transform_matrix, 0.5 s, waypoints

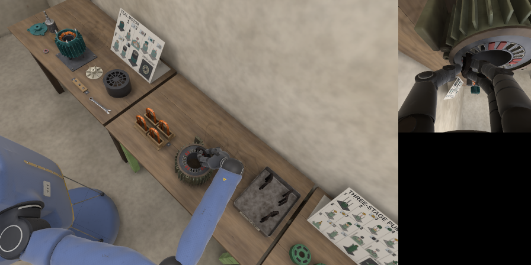R 873 -171 150, -10 69 -72, -99 -15 0, 12, tips 0 -18 176, 15 17 178, -15 17 178. Base. Camera 515 -570 1360, 28 38 -88, 88 -46 8
matrix: 0.111 -0.988 -0.105 0.873 -0.711 -0.153 0.686 -0.171 -0.694 -0.002 -0.720 0.150; gripper: 0.012; thumb: 0.000 -0.018 0.176; index: 0.015 0.017 0.178; middle: -0.015 0.017 0.178
base: 0.000 0.000 0.000

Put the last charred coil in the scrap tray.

matrix: 0.111 -0.988 -0.105 0.873 -0.711 -0.153 0.686 -0.171 -0.694 -0.002 -0.720 0.151; gripper: 0.000; thumb: 0.000 0.001 0.169; index: 0.015 0.003 0.173; middle: -0.015 0.002 0.173
